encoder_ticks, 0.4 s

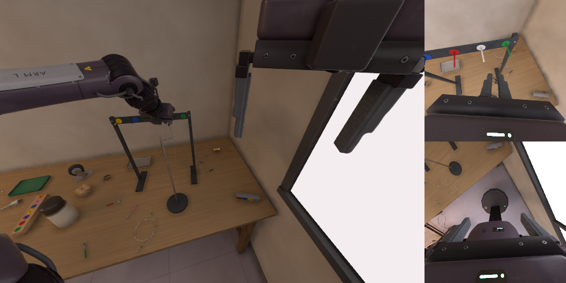R joints 162 17 -124 90 83 115 -44, 306 -29 1485, 0 0 -100, 0 -100 0, 110. L joints -30 127 39 102 -57 1 140, 615 345 1285, 64 8 -76, 13 -99 0, 12. Torso joints 856. Base. Camera 139 24 1582, 77 20 -60, 26 -97 0
3887,2246,639,3077,2990,3357,1551,110,1705,3488,2489,3214,1403,2056,3644,12,856,0,0,2048

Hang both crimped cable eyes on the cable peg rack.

3888,2245,640,3077,2990,3357,1551,110,1668,3547,2494,3193,1345,2020,3806,9,856,0,0,2048
